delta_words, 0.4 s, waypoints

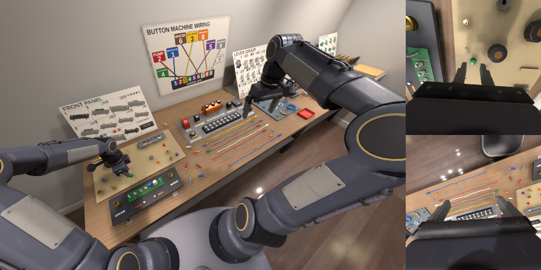R 222 349 423, 0 100 0, -95 0 -31, 110. L -384 645 311, 0 100 0, -53 0 85, 31. Base. Camera 704, 0 76 66, 100 0 0

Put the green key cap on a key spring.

R right 0 L down 32 away 1 tipaway 0 B500500500
